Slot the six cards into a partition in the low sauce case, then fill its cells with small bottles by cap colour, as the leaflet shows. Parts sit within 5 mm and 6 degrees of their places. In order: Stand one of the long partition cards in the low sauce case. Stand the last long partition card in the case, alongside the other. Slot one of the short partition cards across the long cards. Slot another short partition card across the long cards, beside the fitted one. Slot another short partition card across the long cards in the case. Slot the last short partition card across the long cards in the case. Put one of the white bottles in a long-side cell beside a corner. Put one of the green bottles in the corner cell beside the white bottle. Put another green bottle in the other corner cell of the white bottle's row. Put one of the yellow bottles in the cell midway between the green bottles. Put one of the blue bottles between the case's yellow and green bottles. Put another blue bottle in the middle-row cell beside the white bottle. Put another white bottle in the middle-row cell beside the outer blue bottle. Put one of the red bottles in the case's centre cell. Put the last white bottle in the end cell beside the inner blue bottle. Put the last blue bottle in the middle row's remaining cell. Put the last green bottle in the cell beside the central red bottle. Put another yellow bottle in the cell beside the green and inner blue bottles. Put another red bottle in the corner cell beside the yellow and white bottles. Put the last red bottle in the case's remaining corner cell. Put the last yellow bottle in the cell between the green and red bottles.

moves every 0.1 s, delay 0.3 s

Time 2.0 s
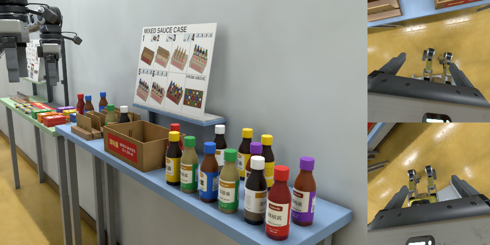C513 R403521451500600500527500404110e386480383 L391534538500600500527500404110e336491583

hold
R500498500 L500498500
R500493500e500493500 L500493500e500493500
R500485500e500484500 L500485500e500484500
R500479500e500479500 L500479500e500479500
R500475500e500478501 L500475500e500478499
R500475500e500479501 L500475500e500478499
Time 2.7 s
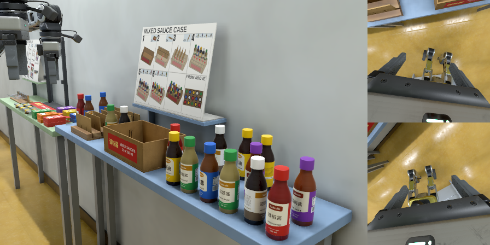C513 R403519451500600500527500404110e386479383 L391531538500600500527500404110e336490583

R500478500e500479500 L500478500e500479500
R500479500e500479500 L500479500e500479500
R500480500e500479500 L500480500e500479500
R500479500e500479500 L500479500e500479500
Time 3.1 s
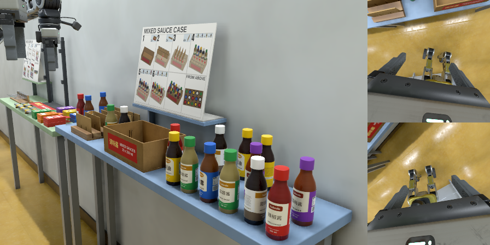C513 R403508451500600500527500404110e386470383 L391521538500600500527500404110e336480583

R500479500e500479500 L500479500e500479500
R500479500e500479500 L500479500e500480500
R500481500e500480500 L500480500e500480500
R500483500e500481499 L500483500e500481501
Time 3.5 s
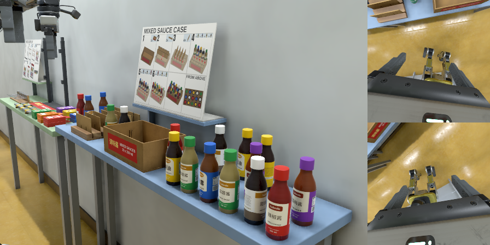C513 R403499451500600500527500404110e386461383 L391511538500600500527500404110e336471583

R500488500e501482499 L500488500e500483502
R500495500
hold
hold
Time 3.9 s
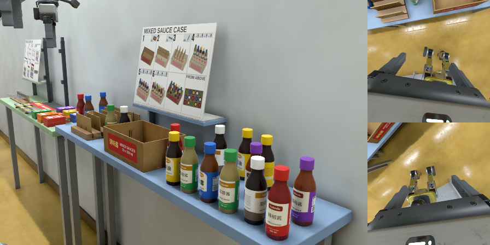C513 R403491451500600500527500404110e386452383 L391503538500600500527500404110e336462583

hold
hold
hold
L501500500500500499500
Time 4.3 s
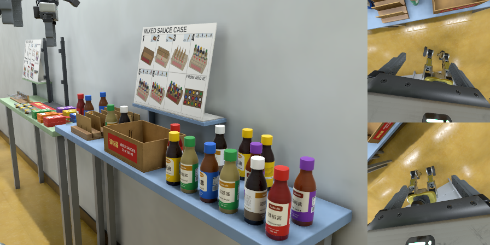C513 R403490451500600500527500404110e386449383 L391503538500600500527500404110e336460583

L504500500500501498500
L509501501500502496500
L514502501500503493500
L518502502500504490500
L521501502500505488500
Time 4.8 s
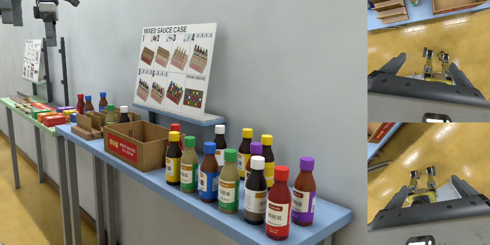C513 R403490451500600500527500404110e386449383 L392503538502600500527499404110e336460583

L526500502501506485500
L530499503501507483500
L534496503502509481500
L536492502503511478500e498505504
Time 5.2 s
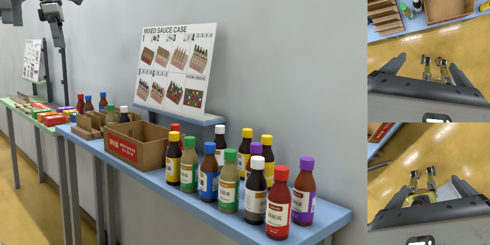C513 R403490451500600500527500404110e386449383 L400504539515599499521496402110e336462584

L538488501504512476500
L538483500506514474500
L538478499508516472500
L536473497510517471500
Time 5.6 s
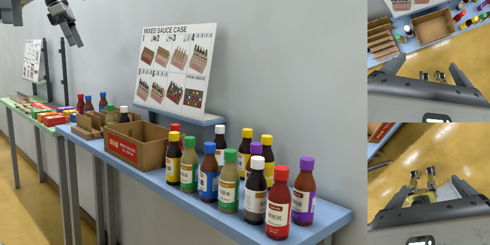C513 R403490451500600500527500404110e386449383 L414502540542591498506495400110e336464586

L532468494511518469500
L527463489514520468500
L520460486517521467500
L511458481519522465500
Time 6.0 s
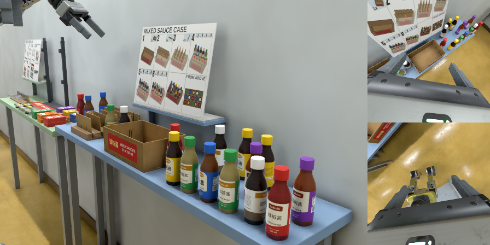C513 R403490451500600500527500404110e386449383 L430493539574567493483508402110e336468589

L502460477521523465500
L492462473523523464500e493512506
L482467469526523464500
L473475466528523464500
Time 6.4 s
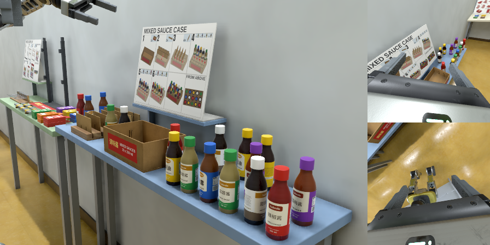C513 R403490451500600500527500404110e386449383 L439476533593528477466544417110e334474592

L466484466530523464500
L461494468531522465500
L457506469533521466500
L455519472534521466500e492513505
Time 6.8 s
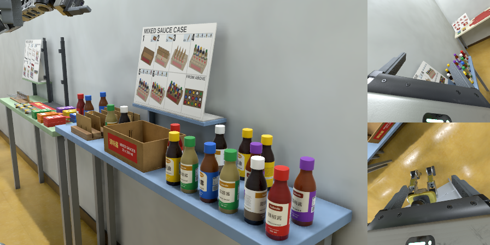C513 R403490451500600500527500404110e386449383 L432462520585492448479586453110e331479594

L454530477535521468500e493516505
L456542484536521470500
L458551491537521472500
L462558499537521474500e491510503
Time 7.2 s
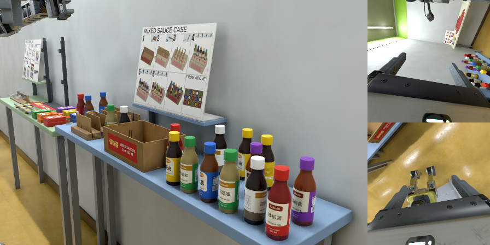C513 R403490451500600500527500404110e386449383 L414464506557487419523597501110e328484596

L466562509537521477500e493511502
L471564519537520480500e492510502
L475563527537519483500e491508502
L479560534537518486500
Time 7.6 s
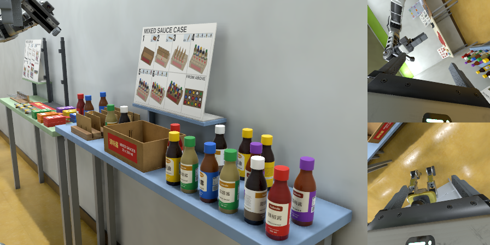C513 R403490451500600500527500404110e386449383 L395485502529518406567567533110e323489598

L482555542536517489500
L485549547535516492500
L487543550533514494500
L489535552532512496500
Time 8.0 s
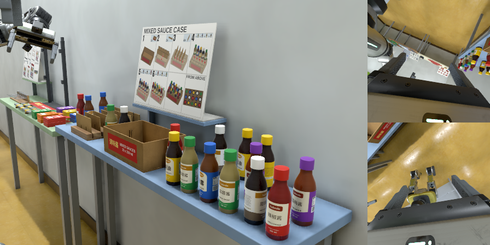C513 R403490451500600500527500404110e386449383 L384513514514561422590524535110e319493599

L489528552530511498500
L490521550528509500500
L490515547526507502500e497506501
L490510544523505503500
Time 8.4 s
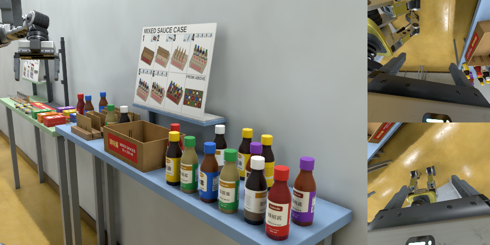C513 R403490451500600500527500404110e386449383 L378532535509590458598499520110e315495599

L490506540520504503500
L491502534518504503500
L492500529516503503500
L493499524513501502500
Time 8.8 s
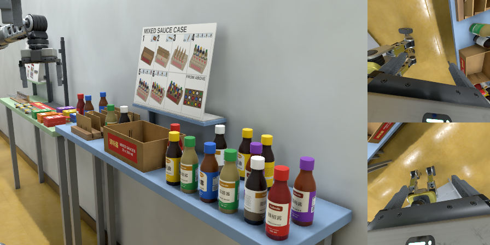C513 R403490451500600500527500404110e386449383 L374539556505600494600495507110e312497599

L494499519510501502500
L495499514508501502500
L497499510506500502500
L498499505
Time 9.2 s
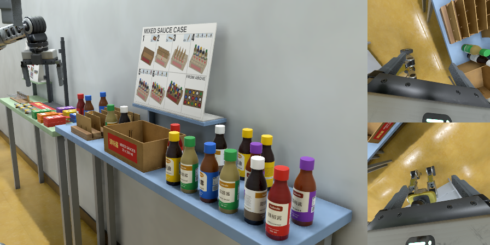C513 R403490451500600500527500404110e386449383 L371539570502598517600498502110e310498599

hold
hold
hold
B505500498
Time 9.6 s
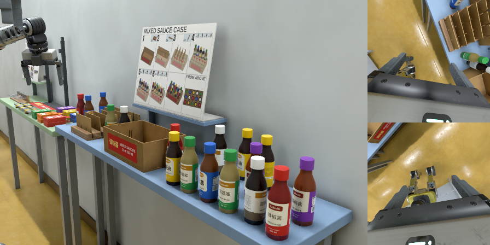C513 R403490451500600500527500404110e386449383 L369539574500597526600500501110e310498599

B518500492
B533500485
B546499479
B554499475
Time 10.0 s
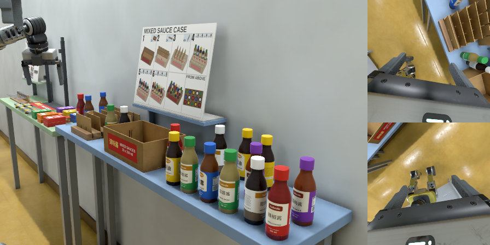C513 R404490451501600500526500404110e386449383 L370539574500597526600500501110e310498599

L501500500 B557498474
L501500500 B554499475
B546499479
B534499484
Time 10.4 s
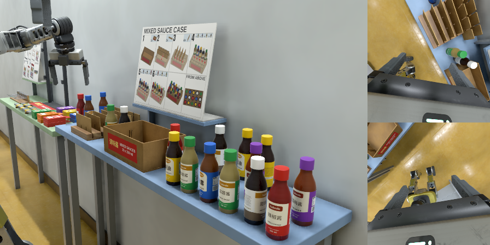C513 R423490451500600500520500402110e399449383 L398539576502597526600500494110e336498604

B519500491
B507500500
B503500513
B507500527
